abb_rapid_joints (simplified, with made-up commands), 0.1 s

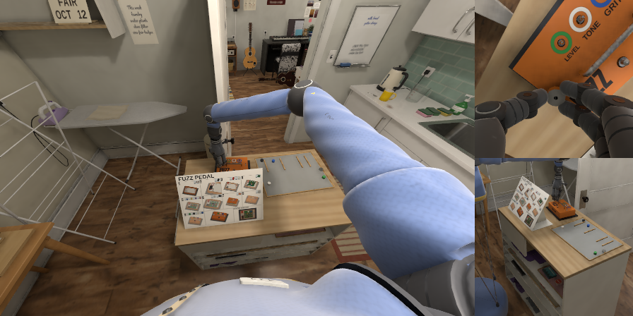R joints 87 12 -111 75 -68 2 -55, 841 20 90, 0 0 -100, -87 -50 0, 14, tips 0 -19 176, 15 17 177, -15 17 177. Torso joints 872. Base. Camera 139 -14 868, 68 -9 -73, -13 -99 0
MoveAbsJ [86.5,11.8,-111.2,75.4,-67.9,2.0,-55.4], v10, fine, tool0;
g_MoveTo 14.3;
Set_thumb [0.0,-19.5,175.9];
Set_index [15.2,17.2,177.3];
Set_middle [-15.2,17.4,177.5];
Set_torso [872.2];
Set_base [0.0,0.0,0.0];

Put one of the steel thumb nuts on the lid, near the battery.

MoveAbsJ [86.0,11.8,-110.9,75.0,-68.0,1.7,-53.8], v30, fine, tool0;
g_MoveTo 0.3;
Set_thumb [0.0,-14.5,173.9];
Set_index [15.2,12.4,175.5];
Set_middle [-15.2,11.7,175.8];
